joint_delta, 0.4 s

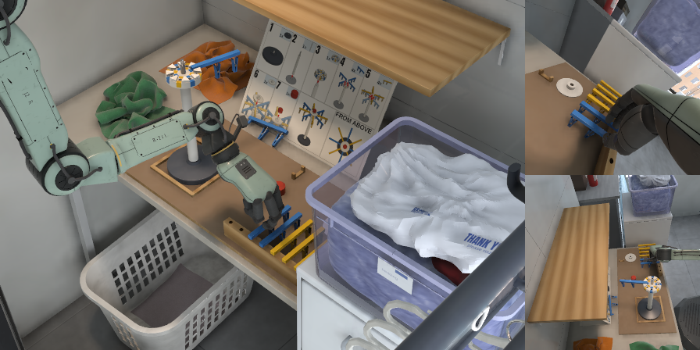R joints -12 1 86 -43 -81 84, 526 -49 97, 4 -10 -99, 38 -92 11, 19, tips 19 37 148, 30 76 150, 8 76 149, -13 49 79. Torso joints 841. Camera 22 -1264 1437, 28 68 -68, 91 -41 -3

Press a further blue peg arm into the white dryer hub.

R502493474497546499497t500503500i500497500m500496500r500500500
